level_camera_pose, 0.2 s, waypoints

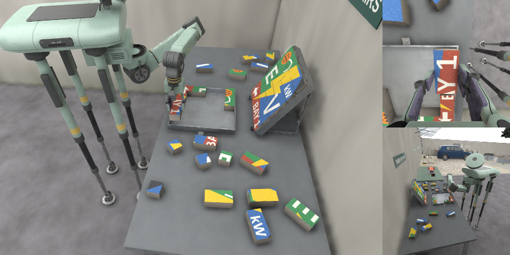R -85 752 903, 0 100 0, -99 0 13, 51. Base. Camera 858, -1 71 71, 100 2 0
R479688476500600500401500513051 B500500500

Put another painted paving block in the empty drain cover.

R479693476500600500401500513041
